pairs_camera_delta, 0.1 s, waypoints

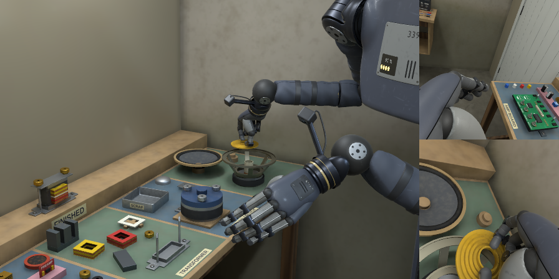R 113 16 1809, -3 95 31, -26 -31 91, 17, tips 17 24 107, 18 67 108, 6 45 64, -10 41 58, -22 41 52. L 56 130 1015, -75 48 46, 41 -21 89, 96, tips 15 12 123, 21 -106 124, 4 -106 125, -13 -107 122, -28 -104 102. Camera 678, 1 -95 -31

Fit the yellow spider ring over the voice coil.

R: position x=+4 y=+8 z=-27 rotation rx=-0.1 ry=+0.3 rz=-1.3 grip=-15 thumb thumb_x=+0 thumb_y=+3 thumb_z=-1 index index_x=+1 index_y=-5 index_z=-2 middle middle_x=+0 middle_y=+0 middle_z=+0 ring ring_x=+1 ring_y=-1 ring_z=+1 little little_x=+1 little_y=-1 little_z=+1 | L: position x=+0 y=+0 z=-1
